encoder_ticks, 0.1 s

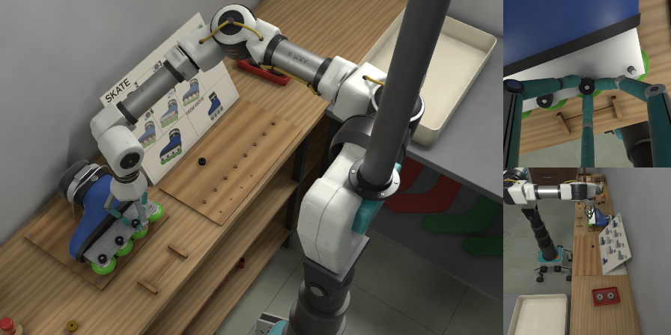R joints 93 7 -118 78 -81 63 29, 498 88 93, 0 0 -100, -77 -64 0, 19, tips 0 -16 199, 10 12 199, -14 9 200. Torso joints 445. Base. Camera -178 689 1487, 30 -52 -80, -84 -55 4
3110,2129,704,2939,1126,2770,2377,19,0,-16,199,10,12,199,-14,9,200,445,0,0,2048

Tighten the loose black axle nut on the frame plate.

3110,2129,704,2939,1126,2770,2377,24,0,-20,199,14,14,199,-17,10,200,445,0,0,2048
